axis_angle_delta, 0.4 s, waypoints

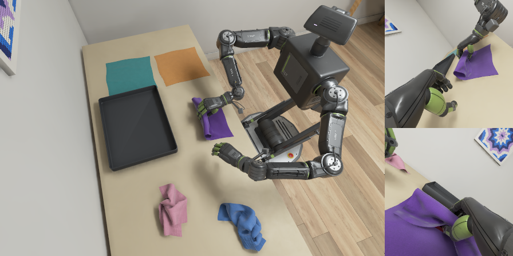R 581 0 813, 56 2 -83, 83 0 56, 10, tips 16 35 123, 21 61 125, 4 59 124, -12 56 121, -28 58 110. L 573 239 844, 18 -39 -90, -39 81 -43, 32, tips 15 -24 125, 21 -70 126, 4 -70 125, -13 -71 122, -28 -73 109. Base. Camera 861 637 1835, -17 -49 -85, -95 32 0

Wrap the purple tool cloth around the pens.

right position: -0.7 0.0 0.0; rotation: 0.03 -1.00 0.00 11.6; gripper: 0.9; thumb: -0.1 0.0 0.0; index: 0.0 -0.1 0.0; middle: 0.0 0.0 0.0; ring: 0.0 0.1 0.0; little: 0.0 -0.1 0.0
left position: 0.0 0.0 0.0; gripper: 3.2; thumb: 0.0 0.0 0.0; index: 0.0 0.0 0.0; middle: 0.0 0.0 0.0; little: 0.0 0.0 0.0
base: 0.0 0.0 0.0
